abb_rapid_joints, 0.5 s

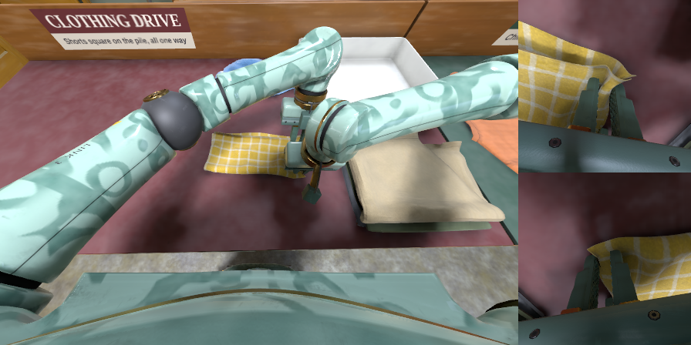R joints 108 34 -105 135 98 -97 134, 415 -107 15, 24 2 -97, 1 100 2, 14. L joints 90 -14 -74 56 124 -130 -65, 497 -106 15, -21 4 -98, -2 -100 -3, 14. Torso joints 192. Base. Head 0 62. Camera 198 0 405, 47 0 -88, 0 -100 0
T_ROB_R: MoveAbsJ [108.4,34.2,-104.7,134.7,97.9,-97.2,133.7], vmax, fine, tool0;
T_ROB_R: g_MoveTo 14.2;
T_ROB_L: MoveAbsJ [89.5,-13.9,-74.2,56.1,124.1,-130.4,-65.2], vmax, fine, tool0;
T_ROB_L: g_MoveTo 14.1;
Set_torso [192.0];
Set_base [0.0,0.0,0.0];
Set_head [0.0,62.1];

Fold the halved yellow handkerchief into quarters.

T_ROB_R: MoveAbsJ [108.1,32.7,-104.6,133.9,97.6,-97.0,134.4], vmax, fine, tool0;
T_ROB_R: g_MoveTo 2.3;
T_ROB_L: MoveAbsJ [89.3,-12.2,-74.8,58.4,124.8,-130.8,-64.2], vmax, fine, tool0;
T_ROB_L: g_MoveTo 5.4;
